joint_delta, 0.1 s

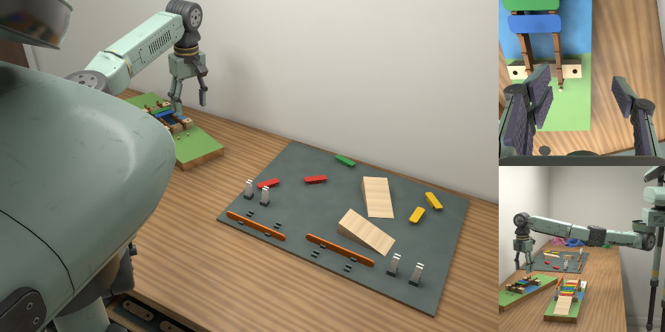R joints -46 99 84 50 86 100 113, 852 239 103, 0 0 -100, 89 -46 0, 68. Torso joints 619. Base. Camera -51 -373 693, 73 34 -60, 44 -90 2

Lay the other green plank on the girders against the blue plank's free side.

R500500500499500500501500 B499464492
